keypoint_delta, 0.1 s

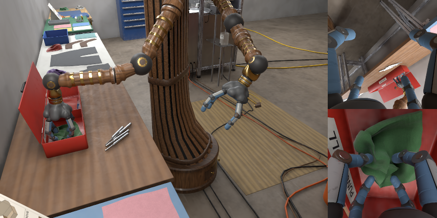R -541 717 1003, -8 100 -3, 90 6 -42, 66, tips 0 -42 179, 43 0 179, 0 43 179, -42 0 179. L 233 608 959, -57 81 -15, 29 2 -96, 160, tips 0 89 179, 90 0 179, 0 -90 179, -90 0 179. Base. Camera 1599, -2 51 86, 100 3 0

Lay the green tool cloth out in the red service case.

R500505500503499498495499502t500500500i500500500m500500500r500500500 L500500500498500504501500496t500500500i501500499m500501500r500500499 B500500500
